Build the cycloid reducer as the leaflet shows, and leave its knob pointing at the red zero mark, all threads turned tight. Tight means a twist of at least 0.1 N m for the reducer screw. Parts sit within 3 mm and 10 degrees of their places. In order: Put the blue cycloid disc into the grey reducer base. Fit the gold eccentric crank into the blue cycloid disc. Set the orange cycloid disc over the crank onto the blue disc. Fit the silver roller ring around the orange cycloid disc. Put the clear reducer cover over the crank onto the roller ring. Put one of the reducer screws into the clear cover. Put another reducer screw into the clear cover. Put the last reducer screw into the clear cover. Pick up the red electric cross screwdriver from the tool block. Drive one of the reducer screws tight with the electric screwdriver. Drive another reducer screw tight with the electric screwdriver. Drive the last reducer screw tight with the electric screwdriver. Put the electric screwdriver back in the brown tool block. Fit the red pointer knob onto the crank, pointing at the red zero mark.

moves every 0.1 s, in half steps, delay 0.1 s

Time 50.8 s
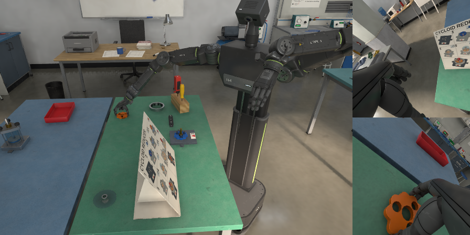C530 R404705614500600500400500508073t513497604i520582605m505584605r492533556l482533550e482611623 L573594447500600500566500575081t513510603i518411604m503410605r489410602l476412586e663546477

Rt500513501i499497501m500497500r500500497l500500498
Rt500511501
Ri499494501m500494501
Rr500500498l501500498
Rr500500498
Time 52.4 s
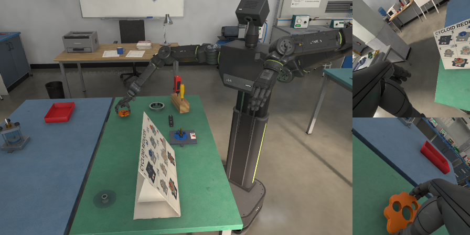C530 R411696609500600500400500492071t513500605i520583606m505584605r492534548l482534544e487602636 L573594447500600500566500575081t513510603i518411604m503410605r489410602l476412586e663546477

R585456445500448500500
R588462445499448498500
R589466444499448498500r499501499
R591470443499448498500
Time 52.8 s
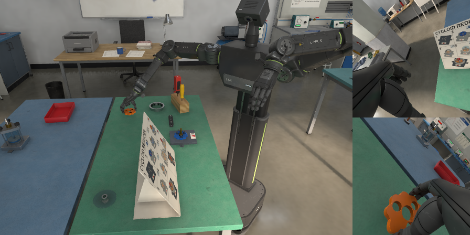C530 R423690601499600501406500465071t513500605i520583606m505584605r492535547l482535543e492598645 L573594447500600500566500575081t513510603i518411604m503410605r489410602l476412586e663546477

R591472443499450498500
R592474442499450498500
R592478442499448498500
R592480442499448498500
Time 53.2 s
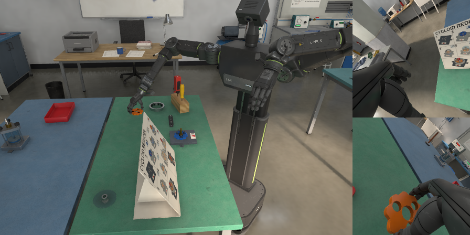C530 R437685592499600500419500441071t513500605i520583606m505584605r491536547l482535543e496596650 L573594447500600500566500575081t513510603i518411604m503410605r489410602l476412586e663546477

R592482442499448498500
R592482442499448498500
R594484440499448498500
R595486442500448500500
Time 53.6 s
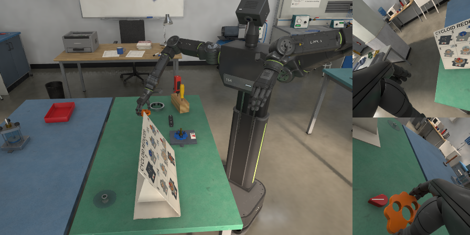C530 R449683584499600500437500423071t513500605i520583606m505584605r491536547l482535543e498594652 L573594447500600500566500575081t513510603i518411604m503410605r489410602l476412586e663546477

R594488440500450500500
R594490440500450500500
R594490440500450497500
R592492442500448497500
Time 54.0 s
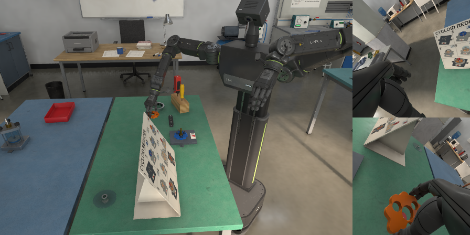C530 R466681574499600500463500407071t513500605i520583606m505584605r491536547l482535543e497594651 L573594447500600500566500575081t513510603i518411604m503410605r489410602l476412586e663546477

R592494442500448497500
R592496442499448498500
R594498443499450498500
R595500442499450498500
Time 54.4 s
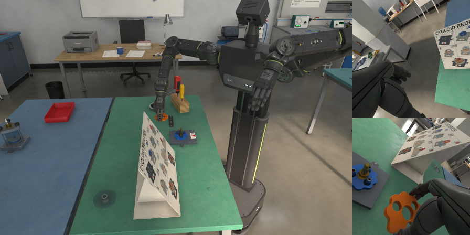C530 R480680564500600500491500400071t513500605i520583606m505584605r491536547l482535543e494596647 L573594447500600500566500575081t513510603i518411604m503410605r489410602l476412586e663546477

R592502442500450500500
R592506442500448500500
R589510444500450500500
R585516448499452498500e464530436
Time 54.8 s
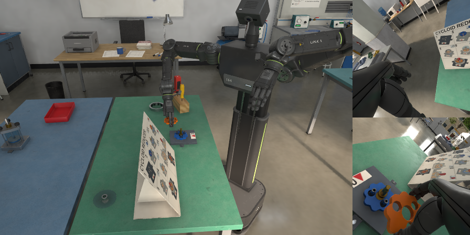C530 R494680555499600500519500402071t513500605i520583606m505584605r491536547l482535543e489600640 L573594447500600500566500575081t513510603i518411604m503410605r489410602l476412586e663546477

R571522457499460498500e466524437
R550528470500472500500e473520444
R530528482500484500500e483516462
R515518493500492500500
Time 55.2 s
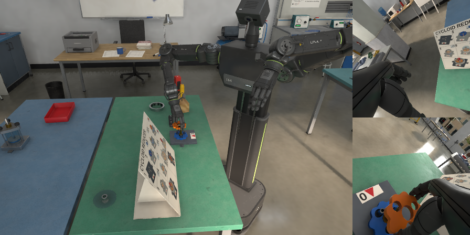C530 R505684548500600500539500408071t513500605i520583606m505584605r491536547l482535543e484604631 L573594447500600500566500575081t513510603i518411604m503410605r489410602l476412586e663546477

hold
hold
hold
hold
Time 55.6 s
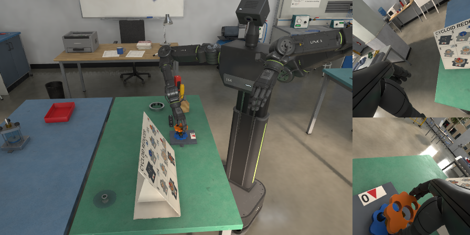C530 R506686547500600500541500409071t513500605i520583606m505584605r491536547l482535543e484604630 L573594447500600500566500575081t513510603i518411604m503410605r489410602l476412586e663546477

R501518502
R501536502
R501548502
R500548503500502500500
R501540502
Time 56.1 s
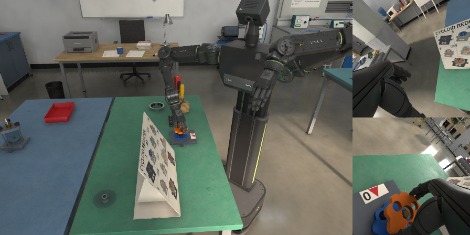C530 R506691547500600500541500409071t513500605i520583606m505584605r491536547l482535543e484606629 L573594447500600500566500575081t513510603i518411604m503410605r489410602l476412586e663546477

R501534502
R503528500t501509501r500501500
R503524500
R500516500
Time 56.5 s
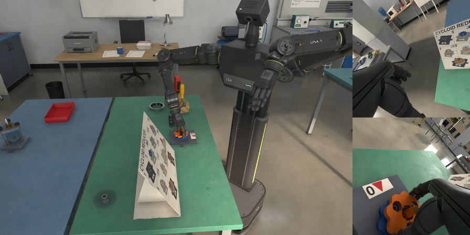C530 R506697547500600500541500409071t513499605i520583606m505584605r491536547l482535543e483609626 L573594447500600500566500575081t513510603i518411604m503410605r489410602l476412586e663546477

hold
hold
hold
Rt500507500i499496500m500497500
Rt500502500i500499500m500499500
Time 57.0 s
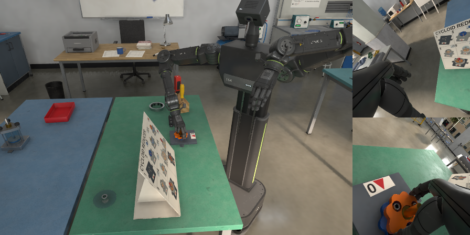C530 R506699547500600500541500409073t513498604i520584605m505584605r491536547l482535543e483610625 L573594447500600500566500575081t513510603i518411604m503410605r489410602l476412586e663546477

Rt500499500i500501500m500501500
Rt500499500i500502500m500501500
Rt500498500m500502500
Rt500498500i500502500m500503500
Rt500493499i500504499m500504500r500499501l500500501
Rl500499503
Rt500495499r500498505
Rr500499503l501499504
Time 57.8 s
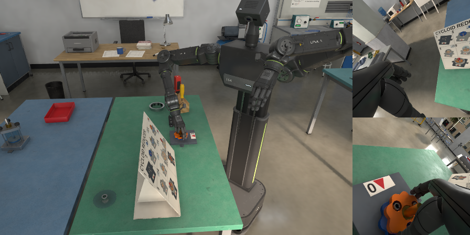C530 R506699547500600500541500409080t513491604i520589604m505589605r491535549l482534545e483610625 L573594447500600500566500575081t513510603i518411604m503410605r489410602l476412586e663546477

Rr500498504l500500503
Rr500500504
Rr500500504
Rt499500500l500500501
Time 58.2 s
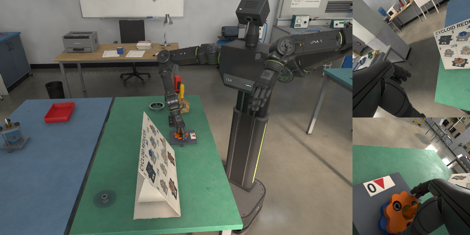C530 R506699547500600500541500409080t513490603i520589604m505589605r492534554l481534548e483610625 L573594447500600500566500575081t513510603i518411604m503410605r489410602l476412586e663546477

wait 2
R503496500
R503478500
R501456502
R501436502
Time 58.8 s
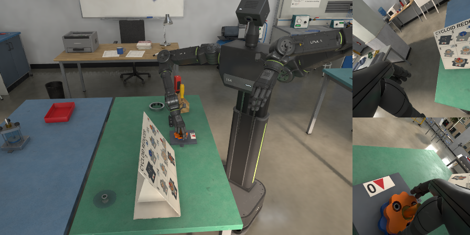C530 R506698547500600500541500409080t513490603i520589604m505589605r492534555l481534549e483610626 L573594447500600500566500575081t513510603i518411604m503410605r489410602l476412586e663546477

R501424502
R505414496
R509404489
R514392480
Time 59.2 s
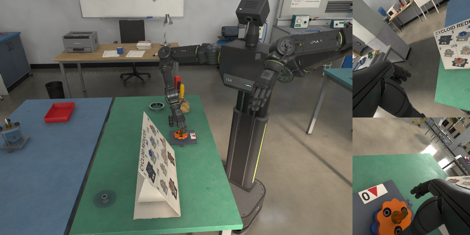C530 R506685547500600500540500409080t512490603i520589604m505589605r492534555l481534549e484604631 L573594447500600500566500575081t513510603i518411604m503410605r489410602l476412586e663546477

R519382467
R527380455
R532382446
R534390442e477482451
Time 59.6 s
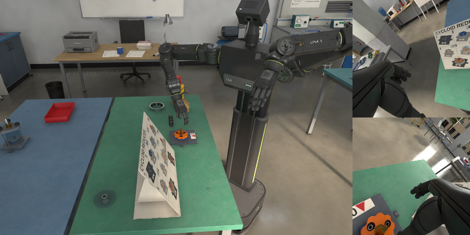C530 R509667541500600500541500409080t512490603i520589604m505589605r492534555l481534549e484600630 L573594447500600500566500575081t513510603i518411604m503410605r489410602l476412586e663546477

R534400444e476480447
R529416454e479482452
R522434468e484482463
R513458481
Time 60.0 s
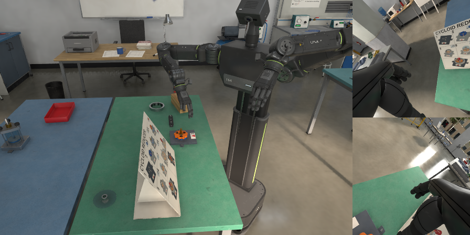C530 R513653534500600500541500409080t512490603i520589604m505589605r492534555l481534549e481598624 L573594447500600500566500575081t513510603i518411604m503410605r489410602l476412586e663546477

hold
L501498502
hold
hold
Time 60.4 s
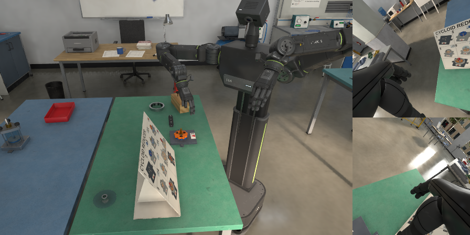C530 R515648531500600500541500409080t512490603i520589604m505589605r492534555l481534549e480597621 L573594447500600500566500575081t513510603i518411604m503410605r489410602l476412586e663546477

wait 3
R501500502
hold
hold
B500500499
B500500494
B500500487
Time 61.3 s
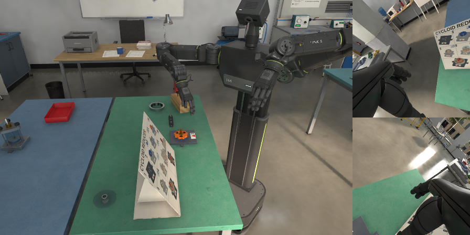C530 R514648531500600500540500408080t512490603i520589604m505589605r492534555l481534549e480597622 L572594447500600500566500575081t513510603i518411604m503410605r489410602l476412586e663546476

B500500479
B500500472
B500500465
B500500458
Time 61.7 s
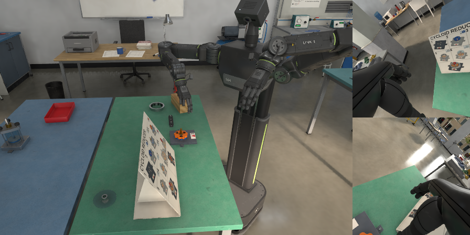C530 R511648538500600500533500406080t512490603i520589604m505589605r492534555l481534549e484597632 L562594450500600500572500570081t513510603i518411604m503410605r489410602l476412586e655546472

B500500452
B500500446
R503500503 B500500440
B500500435
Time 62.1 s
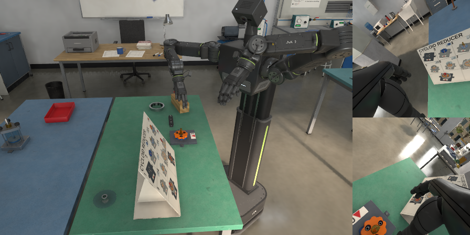C530 R506648553500600500518500402080t512490603i520589604m505589605r492534555l481534549e494597649 L543594458500600500582500558081t513510603i518411604m503410605r489410602l476412586e638546466

B500500430
B500500426
B500500422
B500500419
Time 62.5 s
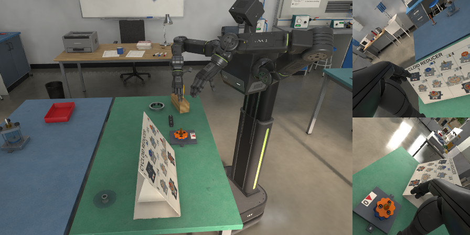C530 R504648574500600500497500400080t512490603i520589604m505589605r492534555l481534549e512597671 L519594473500600500592500539081t513510603i518411604m503410605r489410602l476412586e614546461

B500500416
B500500414
B500500413
B500500413
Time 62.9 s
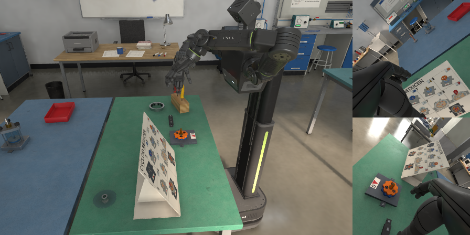C530 R507648599500600500472500404080t512490603i520589604m505589605r492534555l481534549e538597691 L497594497500600500599500515081t513510603i518411604m503410605r489410602l476412586e585546462

B500500412
B500500412
B500500414
B500500416
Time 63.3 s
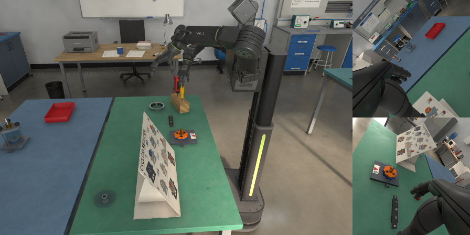C530 R514648620500600500452500413080t512490603i520589604m505589605r492534555l481534549e561597702 L482594523500600500600500493081t513510603i518411604m503410605r489410602l476412586e564546468

B500500418
B500500420
B500500424
B500500428
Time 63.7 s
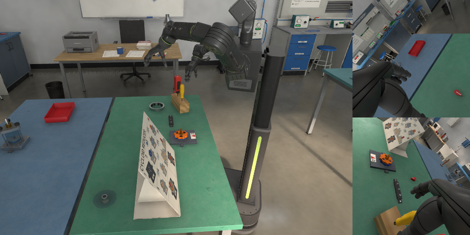C530 R529648642500600500430500428080t512490603i520589604m505589605r492534555l481534549e600597709 L472594557500600500594500467081t513510603i518411604m503410605r489410602l476412586e534546484

B500500432
B500500437
B500500443
B500500449
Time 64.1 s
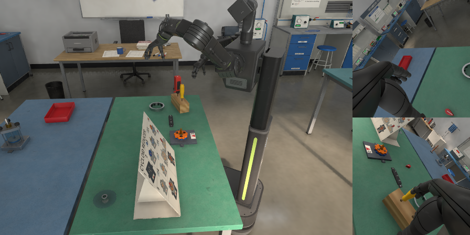C530 R541648654500600500419500441080t512490603i520589604m505589605r492534555l481534549e619597708 L471594579500600500588500452081t513510603i518411604m503410605r489410602l476412586e521546495

B500500455
B500500462
B500500468
B500500475
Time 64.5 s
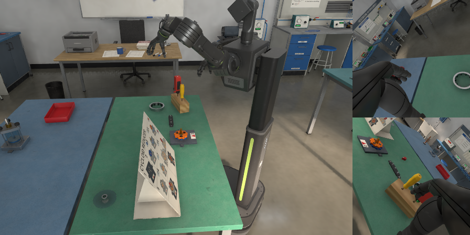C530 R552648662500600500412500452080t512490603i520589604m505589605r492534555l481534549e639597704 L473594597500600500580500440081t513510603i518411604m503410605r489410602l476412586e509546509

B500500482
B500500490
hold
hold
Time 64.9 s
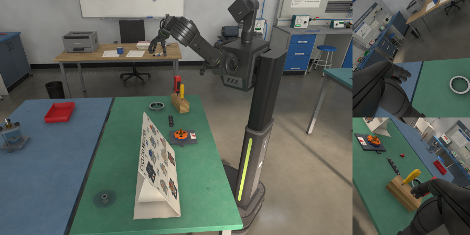C530 R555648664500600500410500455080t512490603i520589604m505589605r492534555l481534549e644597703 L473594602500600500578500438081t513510603i518411604m503410605r489410602l476412586e507546513

hold
hold
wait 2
Lr500504501
Li501500500m501500500r500524499l501513505
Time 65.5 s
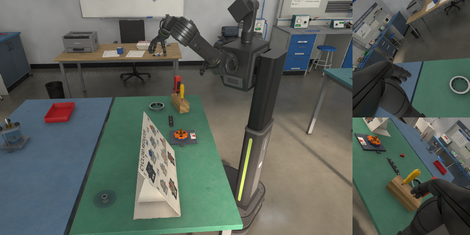C530 R555648664500600500411500455080t512490603i520589604m505589605r492534555l481534549e644597703 L473594602500600500578500438081t513510603i518411604m503410605r489411602l476412586e507546513

Li502500500r501551481l504539502
Lm502500500r502550460l506553481
Lr503530456l504541462
Ll503517464
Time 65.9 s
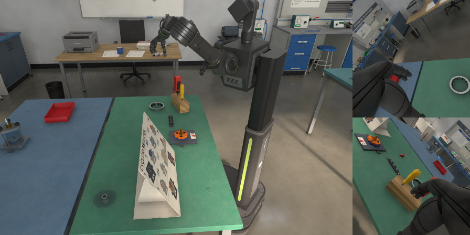C530 R555648664500600500411500455080t512490603i520589604m505589605r492534555l481534549e644597703 L473594602500600500578500438081t513510603i520411604m505410605r492466567l482466571e507546513

Ll501502482
Lr500499497
L500498497r500500499l501500498
L492498491503498500500r500500499
L475500477507494502500
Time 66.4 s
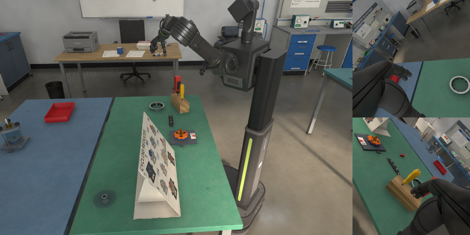C530 R555648664500600500411500455080t512490603i520589604m505589605r492534555l481534549e644597703 L473594602500600500578500438081t513511603i520411604m505410605r492466556l482468552e507547512

L451502455511488504500l500500499e501528462
L424508431517482504500e503544445
L403520409521476503500e504564431
L392542393525474502500e500590421
